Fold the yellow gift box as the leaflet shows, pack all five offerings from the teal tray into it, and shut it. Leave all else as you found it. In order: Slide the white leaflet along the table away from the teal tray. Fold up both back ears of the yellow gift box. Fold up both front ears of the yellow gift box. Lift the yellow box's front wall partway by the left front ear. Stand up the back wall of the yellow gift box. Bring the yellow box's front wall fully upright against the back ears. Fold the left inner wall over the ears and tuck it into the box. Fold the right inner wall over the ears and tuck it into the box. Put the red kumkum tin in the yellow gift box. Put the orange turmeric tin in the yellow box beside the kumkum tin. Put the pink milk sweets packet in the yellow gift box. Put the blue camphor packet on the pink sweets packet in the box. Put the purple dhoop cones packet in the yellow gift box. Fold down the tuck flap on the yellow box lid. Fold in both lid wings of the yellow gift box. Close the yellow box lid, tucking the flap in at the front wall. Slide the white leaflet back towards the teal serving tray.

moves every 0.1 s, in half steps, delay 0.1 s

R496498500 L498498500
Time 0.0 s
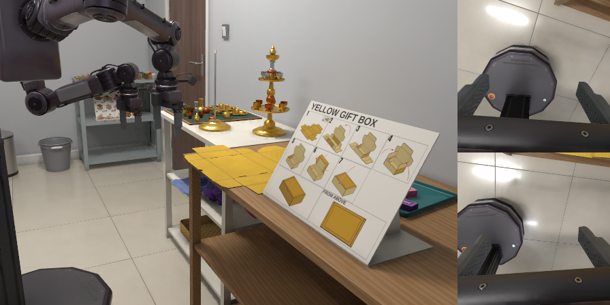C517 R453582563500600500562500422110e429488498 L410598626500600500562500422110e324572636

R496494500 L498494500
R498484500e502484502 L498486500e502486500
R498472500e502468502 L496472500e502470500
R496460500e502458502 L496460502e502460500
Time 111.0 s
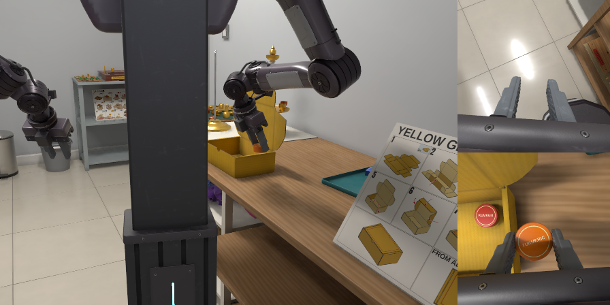C517 R524593564537591520548499412044e557527485 L383592529503585553600500495032e339487446

R446500580
R468500549
R491498514
hold
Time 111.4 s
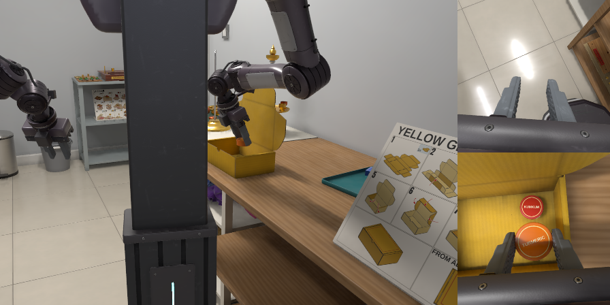C517 R513593580538591520548499412044e546530500 L383592529503585553600500495032e339487446

R504498495
hold
hold
R502500501
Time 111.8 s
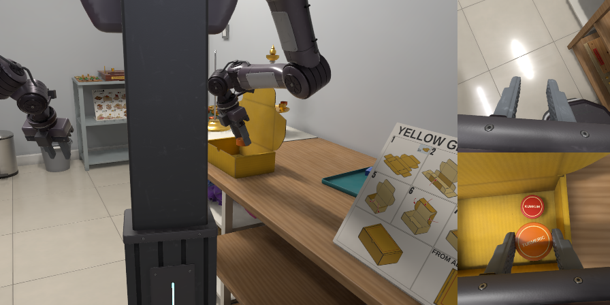C517 R513593580537591520548500412044e546530500 L383592528503585553600500495032e339487446

R502502501
hold
hold
hold
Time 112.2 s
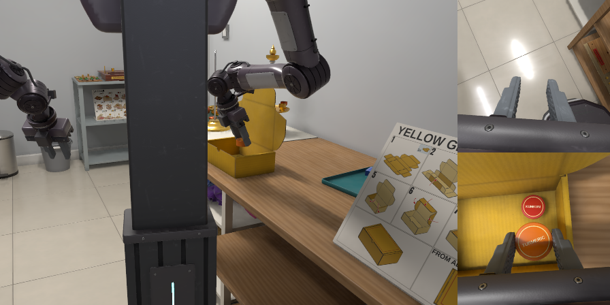C517 R513594580537591520548500412044e546529500 L383592529503585553600500495032e339487446

R502538499e509488526
R501578498e514480544
R504588499
R502576499
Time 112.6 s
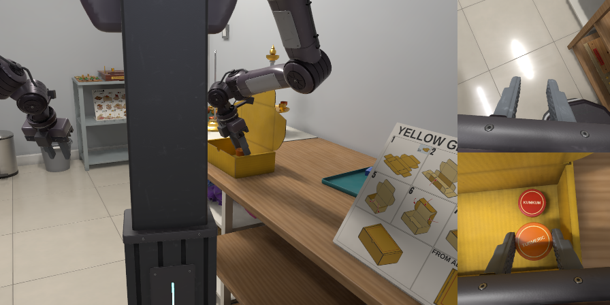C517 R513605580538590520548499412044e548527505 L383592529503585553600500495032e339487446

R502556499
R501534496501498502510
R501516496
hold
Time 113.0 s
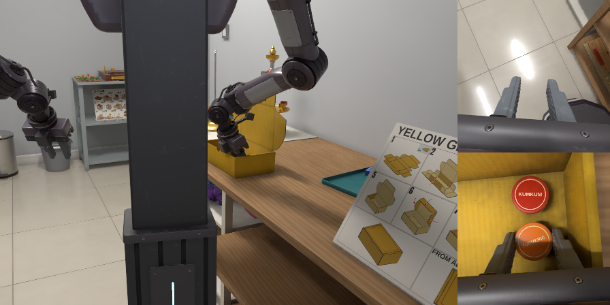C517 R514616580537591521549500413044e547526510 L383592529503585553600500495032e339486446

hold
hold
hold
hold
hold
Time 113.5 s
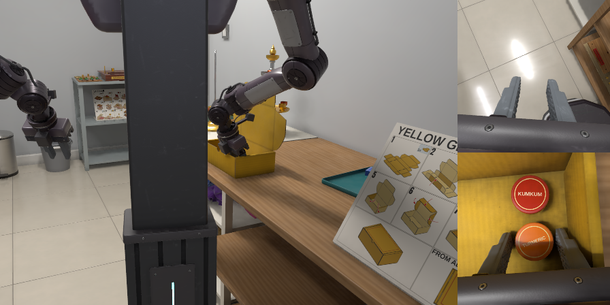C517 R514616580537591521549500413054e547526510 L383592529503585553600500495032e339487446

hold
hold
R501498498
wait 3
R501454496
R501408496500502500518
R506400494
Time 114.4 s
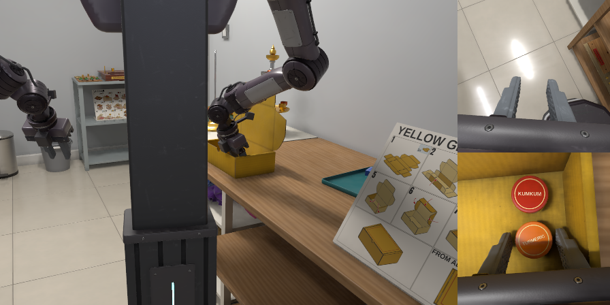C517 R513612580536591521549500413054e548526508 L383592529503585553600500495032e339487446

R511414485500506500500
R523446467499520502500
R534476452499532504500
R539492443498536506500
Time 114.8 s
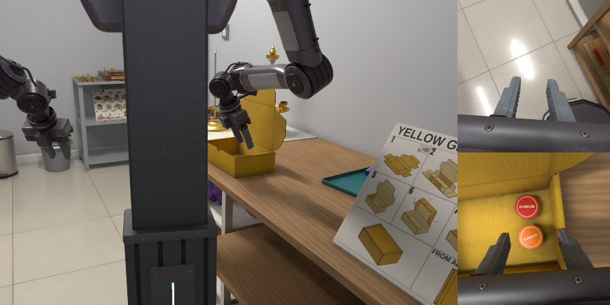C517 R515594576537591518543501409066e547530497 L383592529503585553600500495032e339487446

R540496439498538506500
R542498438496538505500e480512442
R544498440498536506500e478510443
R550498440499536504500e485504439
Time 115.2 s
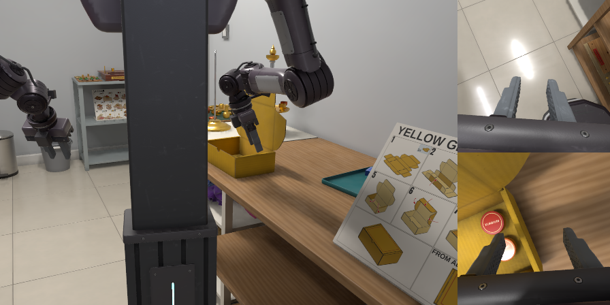C517 R524593564536593506516501401072e544533483 L383592529503585553600500495032e339487446

R561498437499536502500e490498438
R574498437499536502500e492494439
R584500438500536500500
R588500437500536500500
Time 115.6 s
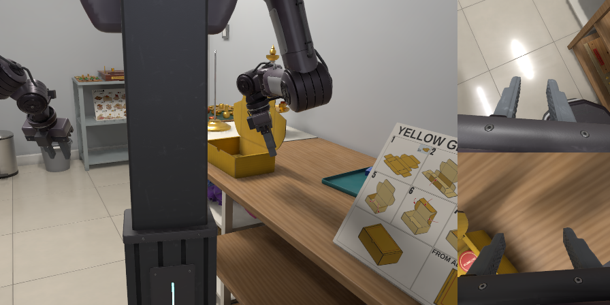C517 R537593550534594496488500401072e541532468 L383592529503585553600500495032e339487446

R590500438500536500500
R588500439498534499500
R588500439498534499500
R588500445501536498500
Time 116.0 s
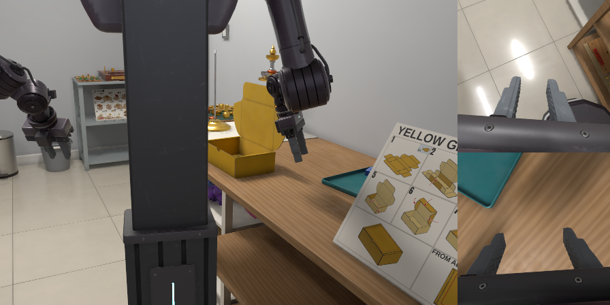C517 R556593537531594487462500408072e537531457 L383592529503585553600500495032e339487446

R591502455501536498500
R594504474500534500500
R594504495500534500500
R595506517500534500500
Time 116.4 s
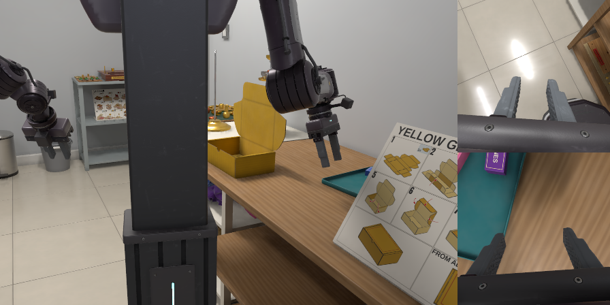C517 R576593527526594479438500421072e532532457 L383592529503585553600500495032e339487446

R597508532501534498500
R598506536501536498500
R598506536500534500500
R597506538500534500500
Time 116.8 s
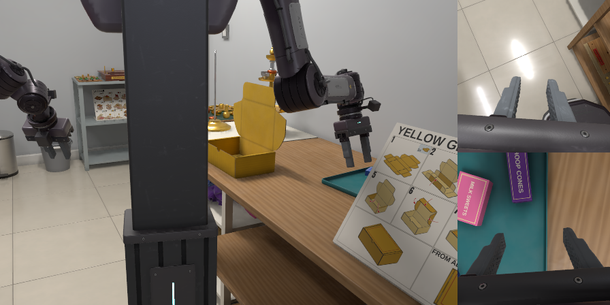C517 R597595533520594473419500441072e539534473 L383592529503585553600500495032e339487446

R597506538501534498500
R599506539501534498500
R591506536501532498500
R556500521501520498500
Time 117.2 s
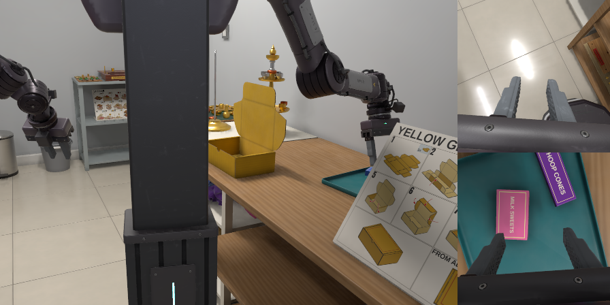C517 R618598541511594468407499464072e554527492 L383592529502585553600500495032e339487446

hold
hold
R499496498
hold
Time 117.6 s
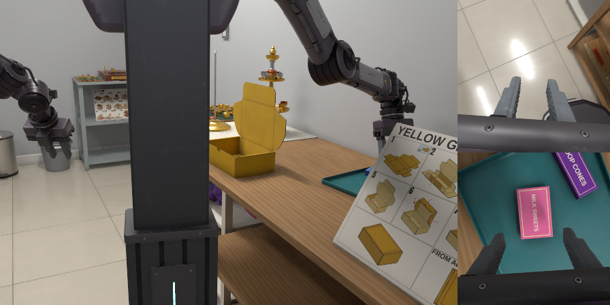C517 R625598544509594467404499473072e560522499 L384592529502585553600500495032e339487446

hold
hold
hold
hold
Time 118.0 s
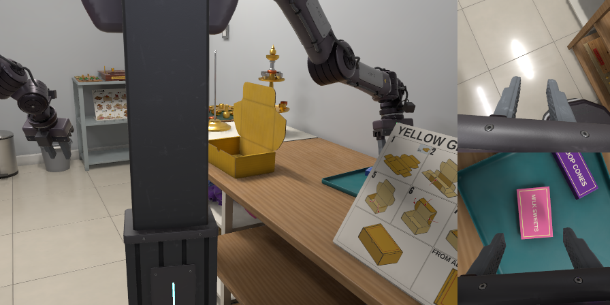C517 R626598544509594467404500472072e560522500 L383592529502585553600500495032e339487446

R497496497
hold
hold
hold
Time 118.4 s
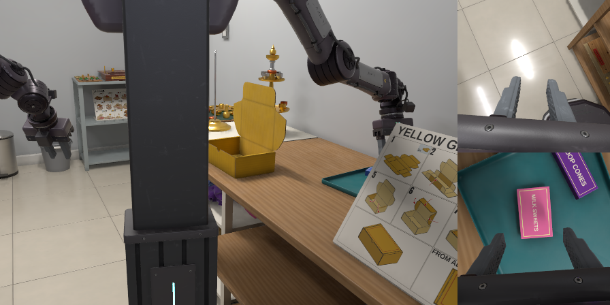C517 R625598544509594467404500472072e560522499 L383592529502585553600500495032e339487446

R500526485
R504552472
R506556466e513492500
R506546473e514490502
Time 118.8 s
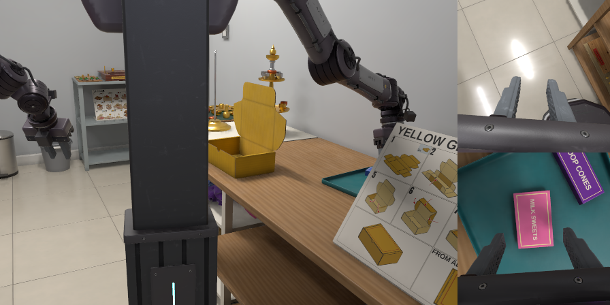C517 R626605541509594467404499472072e560522499 L383592529502585553600500495032e339487446

R503538478
R501528484
R504522487
R504520487
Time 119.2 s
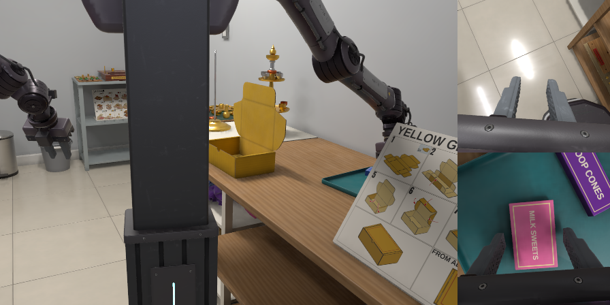C517 R627613536509594467404500472072e563520500 L383592529502585553600500495032e339487446

R501514490
hold
hold
R498496499500500500495
hold
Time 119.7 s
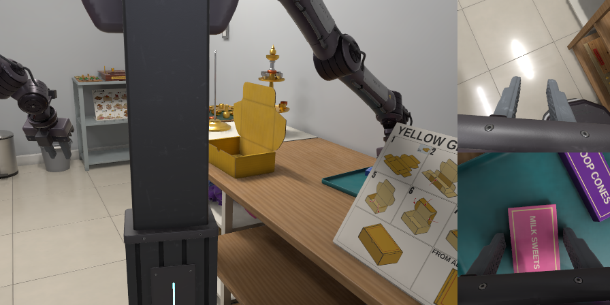C517 R628616535509594467404500472072e564519502 L383592529502585553600500495032e339487446

hold
hold
hold
R499498498501500498495
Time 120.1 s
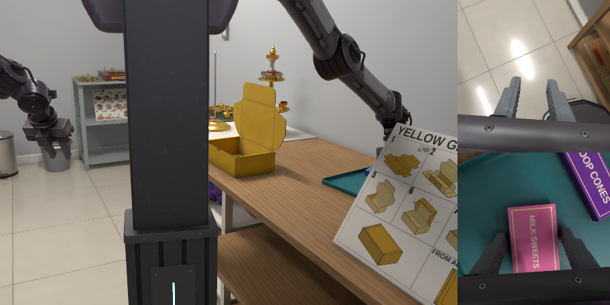C517 R627616535509594467404500472067e564519502 L383592529502585553600500495032e339487446

hold
R499498498500500500495
hold
R499498498500500500495
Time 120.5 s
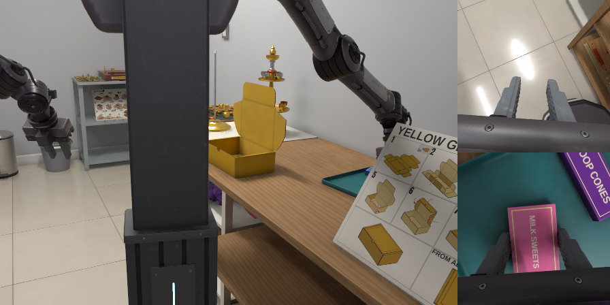C517 R627616535510594467404500472057e563519501 L383592529502585553600500495032e339487446

hold
R499498498500500500495
hold
hold
R499498498500500500505
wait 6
R496468507
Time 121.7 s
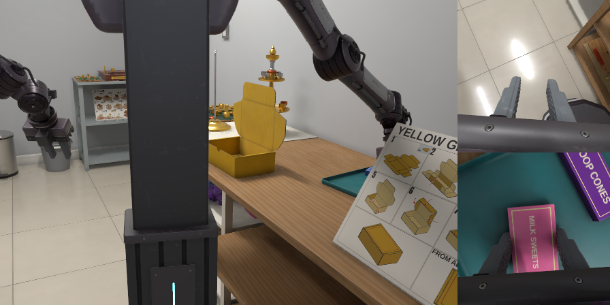C517 R627616535509594467404500472053e563519501 L383592529502585553600500495032e339487446

R491436516
R482420526
R468424530500498500500
R445444515500484500500
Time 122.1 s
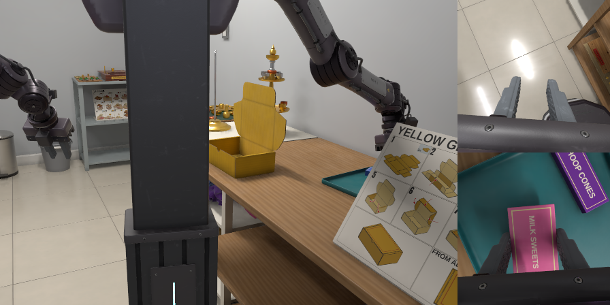C517 R626605539510594467404500472053e560523497 L384592529502585553600500495032e339487446

R424468489500472500500
R409482468500466500500
R402488459499464502500
R400492459499464502500
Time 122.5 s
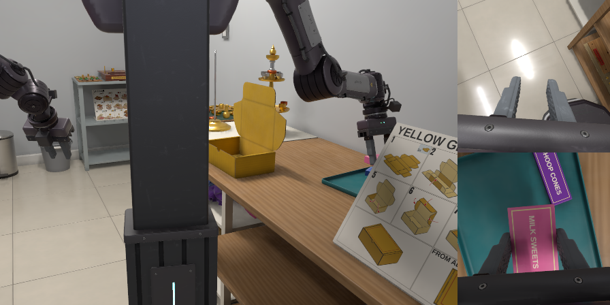C517 R611596539516594470410501456053e548531484 L383592529502585553600500495032e339487446

R399492461499464502500
R400492463498464499500
R401494468498464499500e460490425
R404494479499464502500
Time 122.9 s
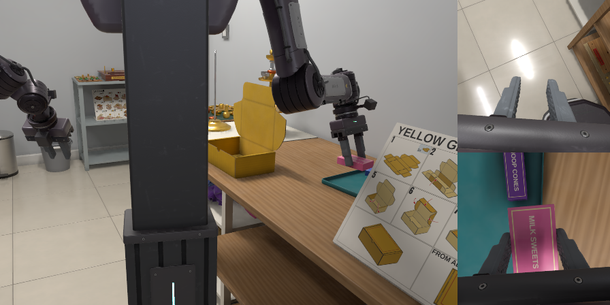C517 R589594530524594475426501433053e535533465 L383592529503585553600500495032e339487446

R405496496499464502500
R408498522499464502500
R410500541499464502500
R410502554499464502500
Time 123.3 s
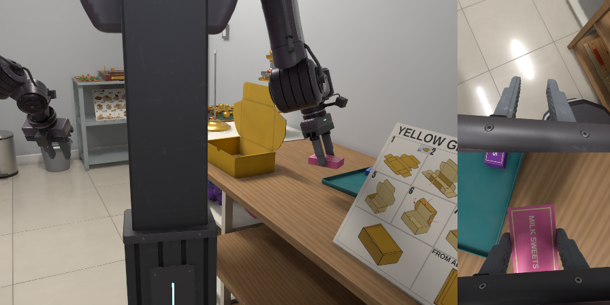C517 R568593529530594482447500415053e534530454 L383592529503585553600500495032e339487446

R410502560502464501500
R412500561502464501500
R412500561499464502500
R414500561499464502500
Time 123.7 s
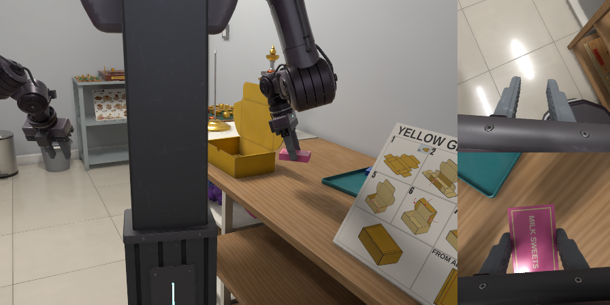C517 R548593542533594491472500404053e541531461 L383592529503585553600500495032e339487446

R417498566500464500500
R427500574500464500500
R437500583501464502500
R449500591501464502500
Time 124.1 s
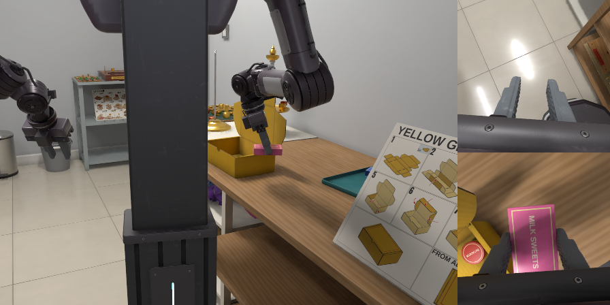C517 R530593558535594499499500400053e543533476 L383592529503585553600500495032e339487446

R457500598501464502500
R461500601500462500500e483490602
R461500601500462500500e485482604
R462498603501464502500e486474600
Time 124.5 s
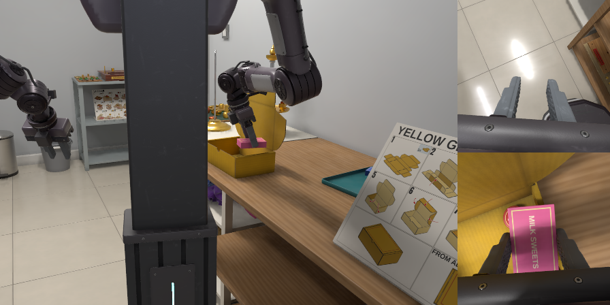C517 R519594579534594509527499404053e540533496 L383592529503585553600500495032e339487446

R465500594501466502500
R479498556502480501500
hold
R501498496
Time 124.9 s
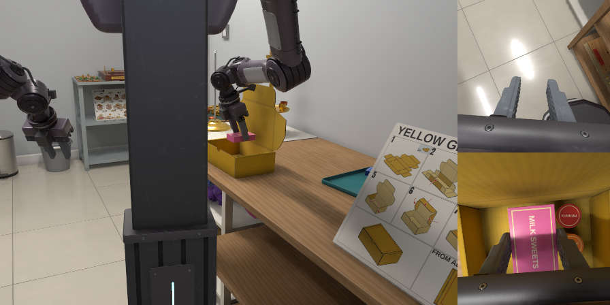C517 R512594598531594516548499412053e537527514 L383592529503585553600500495032e339487446

hold
R502504499
R502538501
R502574501499498502500
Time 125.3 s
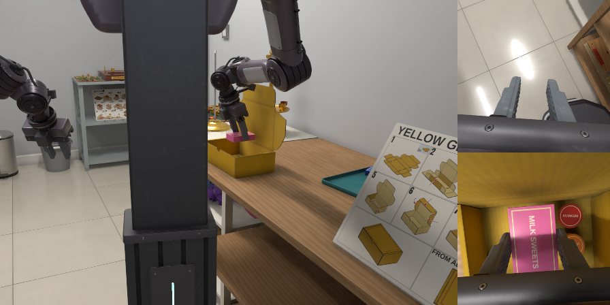C517 R512594598530594517548500412053e537527514 L383592528503585553600500495032e339486446

R504584499
R503576497500500500500
R503556497
R501534498502500501510
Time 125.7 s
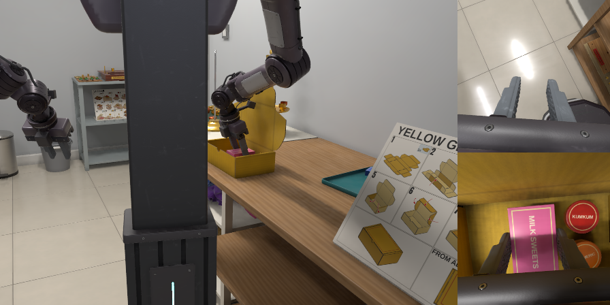C517 R512611598530594516549499413053e537525518 L383592529503585553600500495032e339487446

R501514498
hold
hold
hold
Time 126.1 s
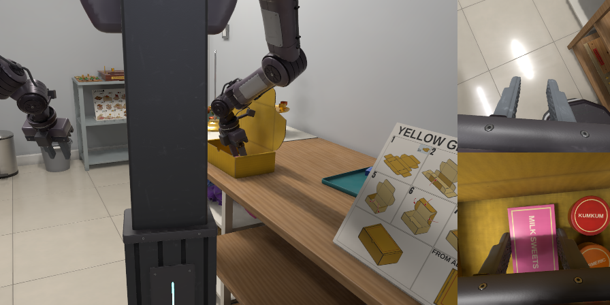C517 R512616598530594517549500413053e535525519 L383592529503585553600500495032e339486446

hold
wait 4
R503500497
hold
hold
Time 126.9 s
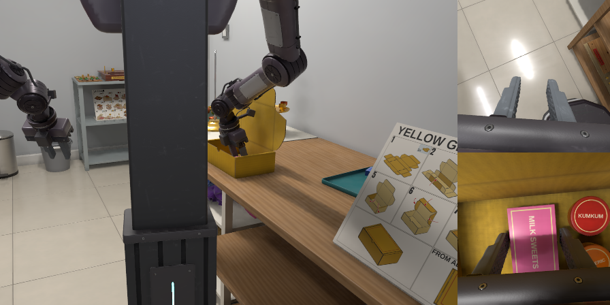C517 R512616598530594517549500413063e536525519 L383592529503585553600500495032e339487446

R502498499
hold
R502492499
R501454498
R501414496500500500495e517504484
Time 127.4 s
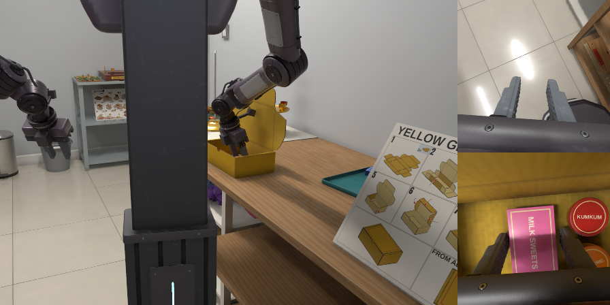C517 R513615598530594517549500413063e536525519 L383592529503585553600500495032e339487446

R504402489e513508477
R511412478500498500500
R524444449498492499495
R537474419498488499500
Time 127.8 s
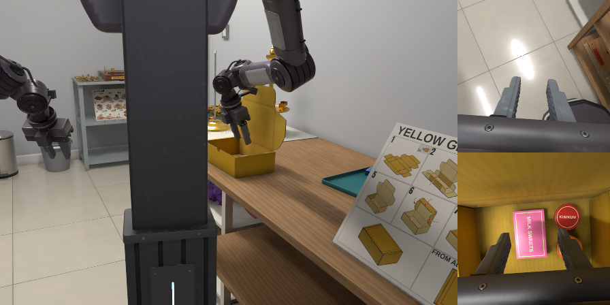C517 R514595595529594518550501413055e540527513 L383592529503585553600500495032e339486446

R542488404500486500500
R543492400500484500500
R543494400498486499500
R543494402498486499500e556478421
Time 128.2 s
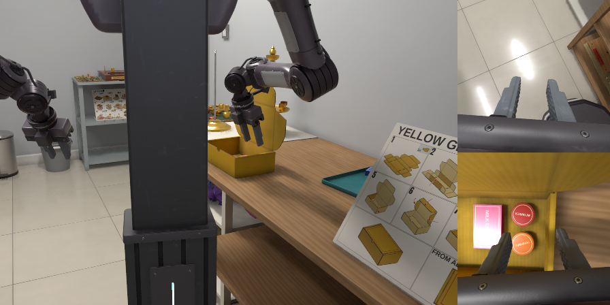C517 R523592574527594521559501420055e549530492 L383592529503585553600500495032e339487446

R542494404500486500500e570462429
R545494409500486500500
R555494423498486499500
R565496445500486500500
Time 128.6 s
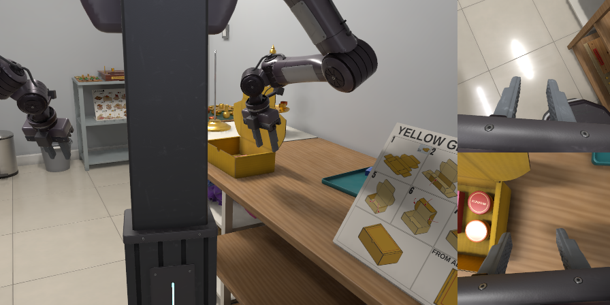C517 R532591554525594523568500427055e564522476 L383592529503585553600500495032e339487446

R578498472500486500500e580414493
R590500494500486500500
R597500511500486500500
R600502520500486500500
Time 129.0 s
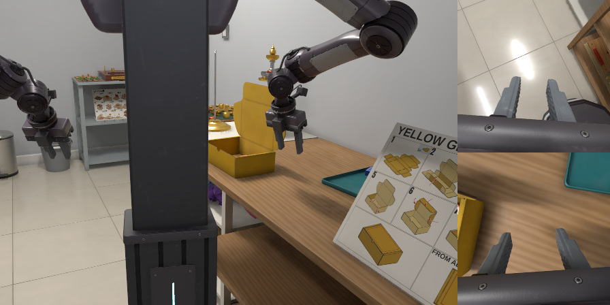C517 R550591550522594526576500434055e581503472 L383592529503585553600500495032e339487446

R601502525500492500500
R601504525e517466512
R603506525
R602506527
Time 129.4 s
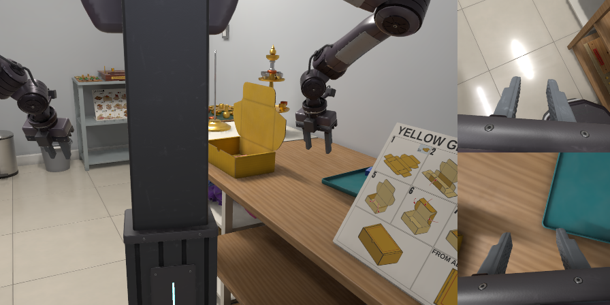C517 R572592556521594527579501438055e587492473 L383592529503585553600500495032e339487446

R602508527
R602506527e506490527
R601506527
R600506529
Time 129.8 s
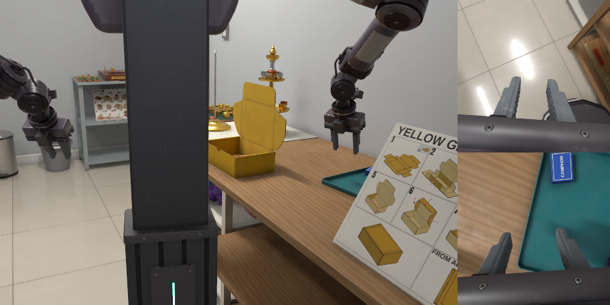C517 R595594562521594527579501438055e589490477 L383592529502585553600500495032e339487446

R601508527
R593506524
R557502513
hold
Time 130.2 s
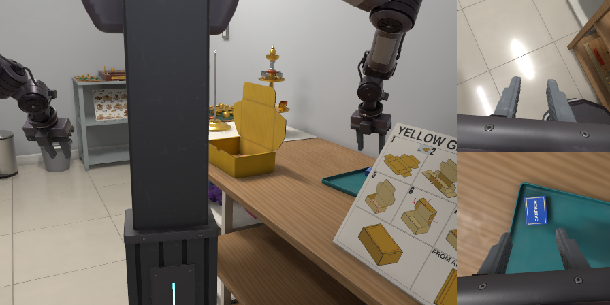C517 R616596568520594527579501438055e588491485 L383592529502585553600500495032e339487446

hold
hold
R499496498
hold
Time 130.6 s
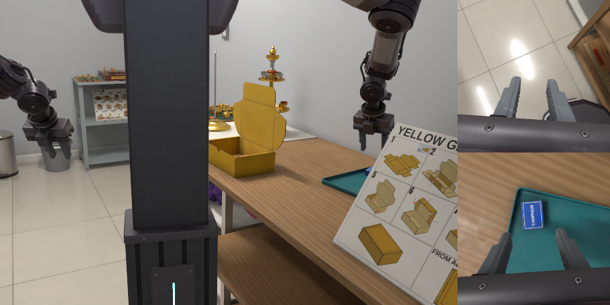C517 R616595568521594527579500438055e588491486 L383592529502585553600500495032e339487446

R498498499
hold
hold
hold
R506524508
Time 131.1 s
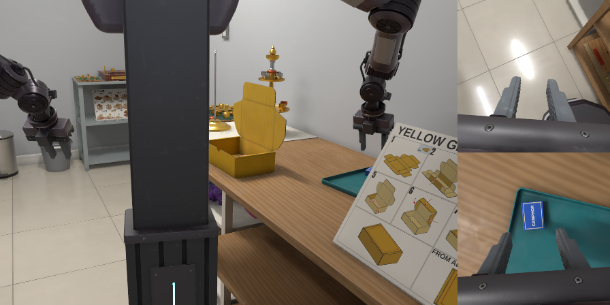C517 R616595568521594527579500438055e588491486 L383592529502585553600500495032e339487446

R513550519
R513556521
R511548518
R511536512
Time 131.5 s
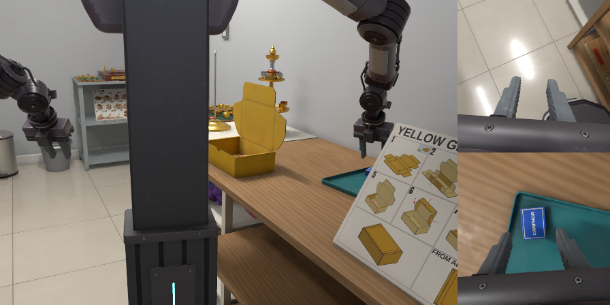C517 R618604572521594527579501438055e584499492 L383592529502585553600500495032e339487446

R508526509501502498500
R506522506
R505520506500500500500
R503510505
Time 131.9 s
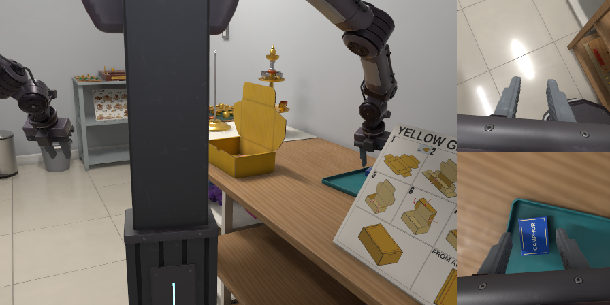C517 R621612574521594527578500438055e579505498 L383592529502585553600500495032e339487446

R500502500
hold
R499498496500500500495
hold
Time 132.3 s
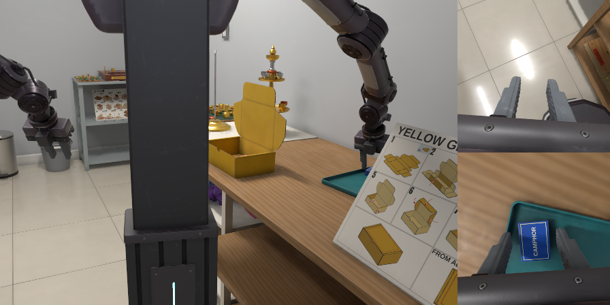C517 R621613575521594527578500438055e577506501 L383592529502585553600500495032e339487446

hold
R498496499500500500495
hold
R499498498501500498495
